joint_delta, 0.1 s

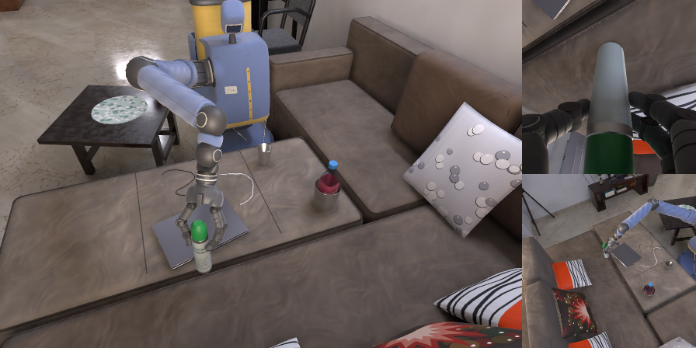R joints 121 28 -123 62 -70 0 62, 1100 -421 225, 50 -30 -81, 50 86 0, 41, tips 0 -33 176, 15 32 178, -15 29 178. Torso joints 103. Camera 1680 -455 1018, -68 26 -68, 35 94 1

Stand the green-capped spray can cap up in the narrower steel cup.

R525518515588469485557485t500522493i500482495m500484496
